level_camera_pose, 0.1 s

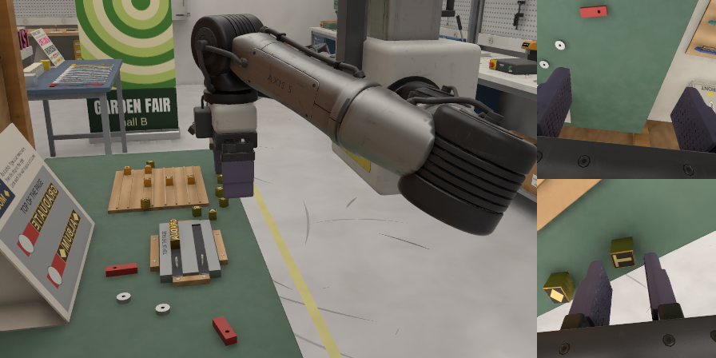R -142 512 1585, 0 100 0, 20 0 98, 33. L -49 241 689, 0 100 0, 19 0 -98, 94. Base. Camera 551, 0 34 94, 100 0 0
R464628646500600500520500598033 L488560422500600500519500402094 B500500500

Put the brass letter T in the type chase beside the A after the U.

R464631646500600500520500598033
